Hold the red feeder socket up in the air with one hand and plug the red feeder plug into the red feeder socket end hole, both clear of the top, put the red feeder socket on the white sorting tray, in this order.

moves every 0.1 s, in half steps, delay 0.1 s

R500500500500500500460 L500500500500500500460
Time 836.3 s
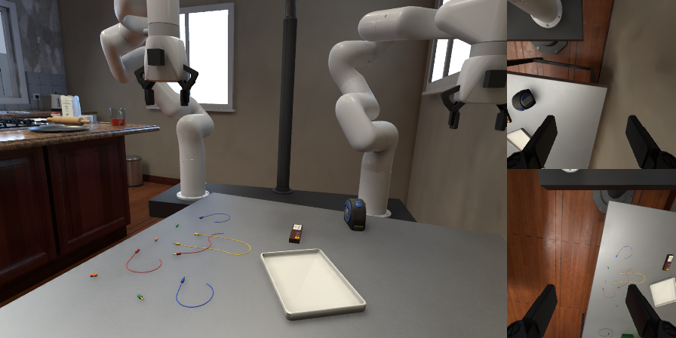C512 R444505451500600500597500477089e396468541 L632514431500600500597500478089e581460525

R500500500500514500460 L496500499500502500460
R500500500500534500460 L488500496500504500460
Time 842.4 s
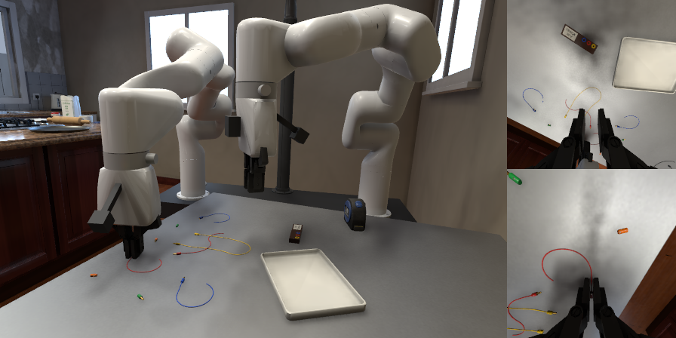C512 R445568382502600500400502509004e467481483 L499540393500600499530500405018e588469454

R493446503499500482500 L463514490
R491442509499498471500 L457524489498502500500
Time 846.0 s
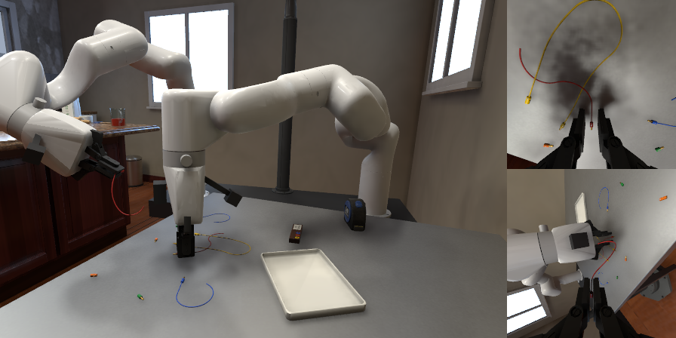C512 R432535394587549496451587502004e431476483 L469570385499600498529498404018e558502445

L500502498
hold
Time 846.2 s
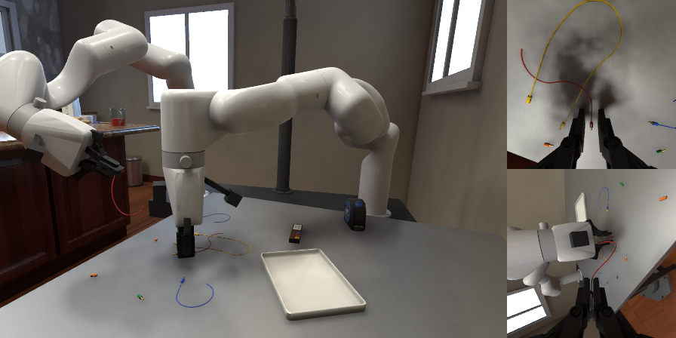C512 R432535394587549496451587502004e431476483 L469570384500600500529500404018e556505446

hold
hold
L500500500500500500482
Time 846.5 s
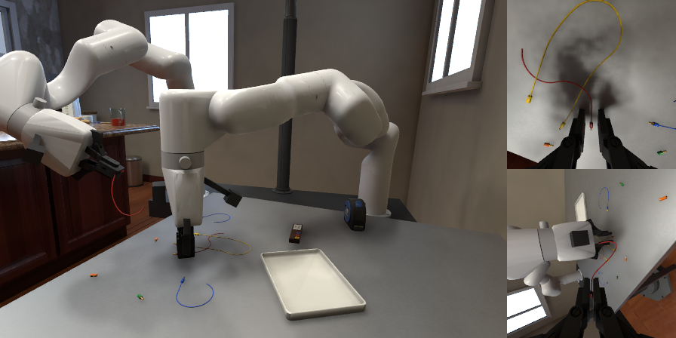C512 R432535394587549496451587502004e431476483 L469570384500600500529500404018e556505446

hold
hold
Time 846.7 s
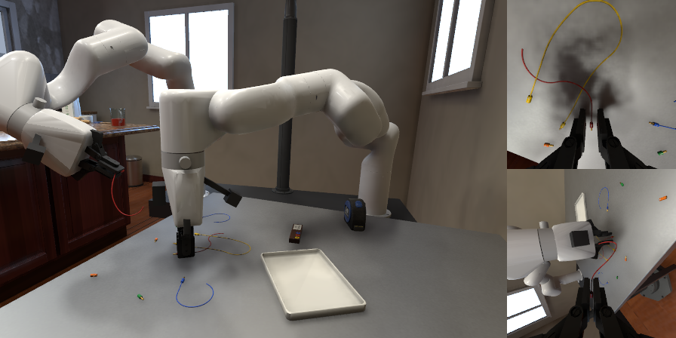C512 R432535394587549496451587502004e431476483 L469570384500600500529500404005e556505446

L500500500
hold
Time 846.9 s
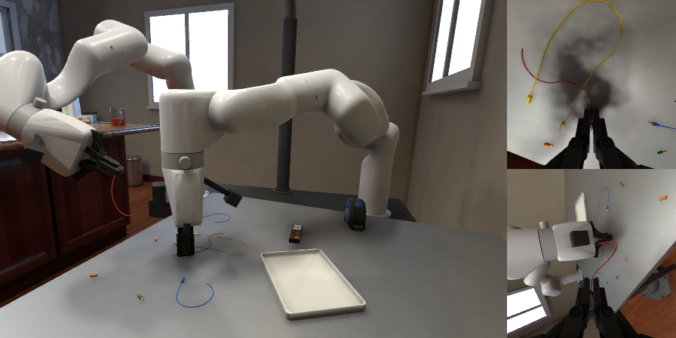C512 R432535394587549496451587502004e431476483 L469570384500600500529500404004e556505446

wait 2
L498498500500500502500
L497494493495500505500
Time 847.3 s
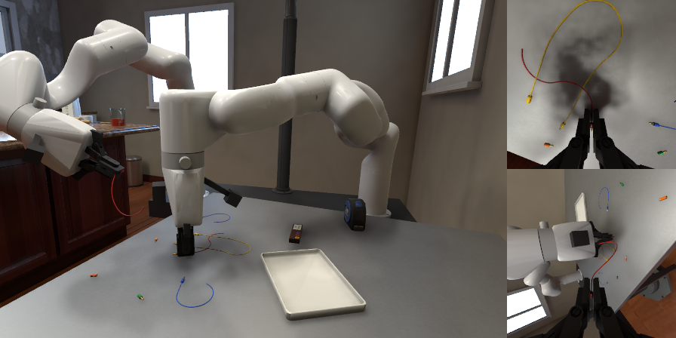C512 R432535394587549496451587502004e431476483 L468570384499600500529500404004e556505445

L493486483492500509500
L488480474488500514500
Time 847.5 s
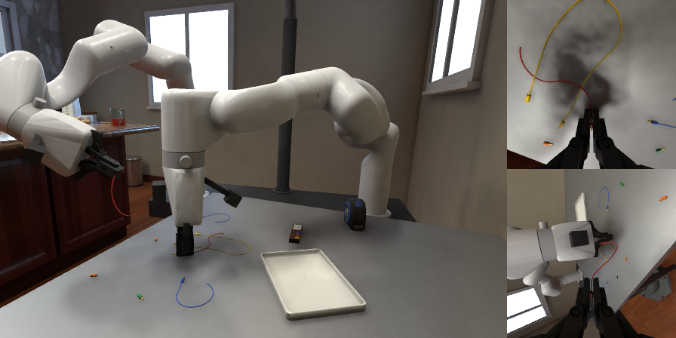C512 R432535395587549496451587502004e431476483 L468569383496600497529498404004e558503445

L483478465487500516500e524486488
L482476461485500518500
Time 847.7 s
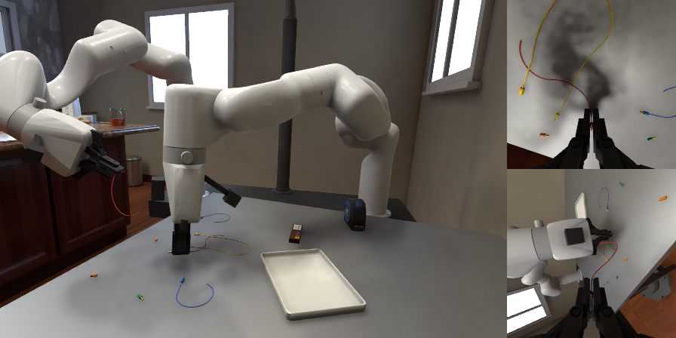C512 R432535395587549496451587502004e431476483 L466566380491599492529495404004e560501444

L480480460487500516500
L484486471490500513500
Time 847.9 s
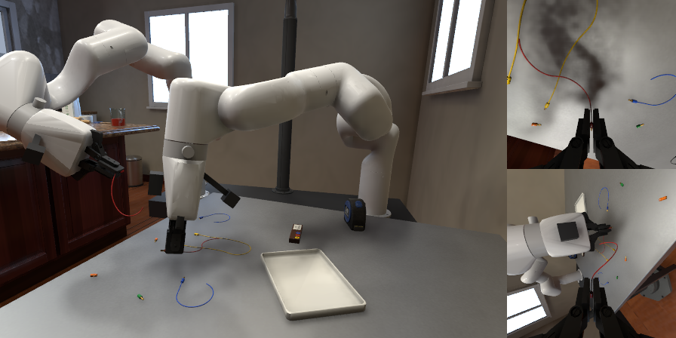C512 R432535395587549496451587502004e431476483 L464564376485598488529493405004e562501443

L489490480492500509500
L498494489
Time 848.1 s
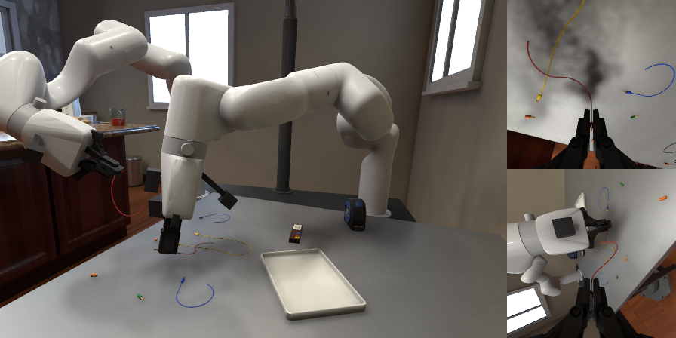C512 R432535394587549496451587502004e431476483 L463563373482597485530491405004e562500443

L499498496498500502500
hold
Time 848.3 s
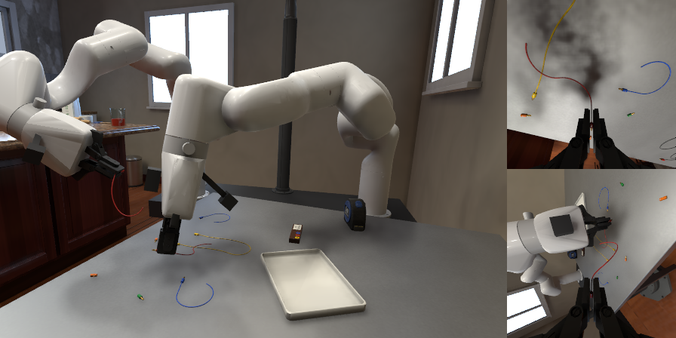C512 R432535394587549496451587502004e431476483 L463563373481597485530491405004e562500443

hold
hold
L500496502
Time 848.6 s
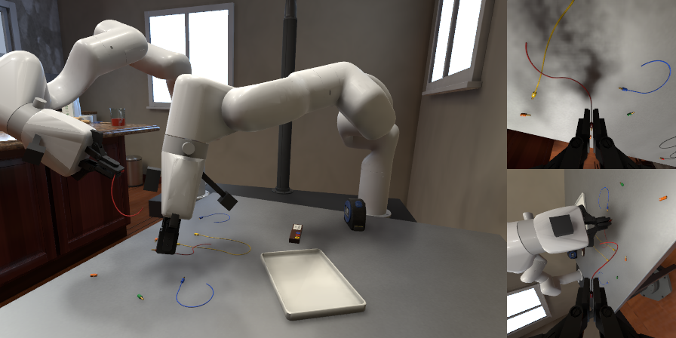C512 R432535394587549496451587502004e431476483 L463563373482597484530490405004e562500443

L500492502
L502480502504498503500
